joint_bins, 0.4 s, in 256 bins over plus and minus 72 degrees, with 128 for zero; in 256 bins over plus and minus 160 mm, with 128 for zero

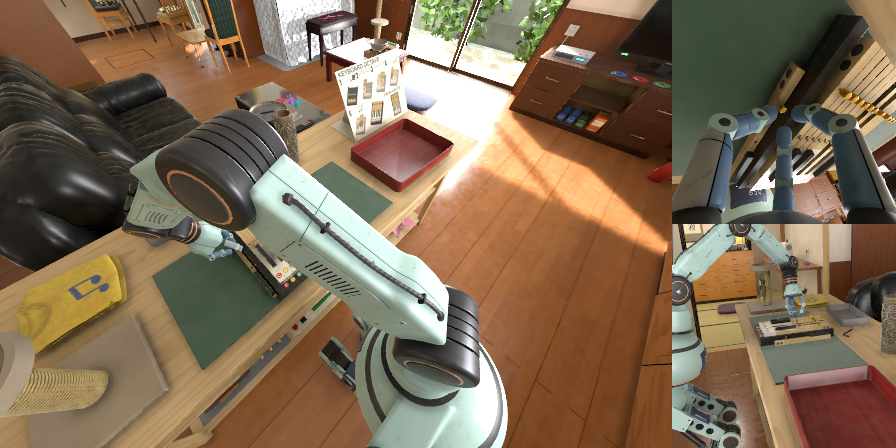R joints -25 38 85 -27 60 131, 494 150 67, 0 -35 -93, 0 -93 35, 19, tips 0 -17 147, 15 9 147, -15 9 147. Torso joints 195. Base. Camera 28 159 673, 41 -40 -82, -70 -71 0

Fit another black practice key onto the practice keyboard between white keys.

128 129 128 127 128 129 29 128 128 128 128 128 128 128 128 128 128 128 128 128
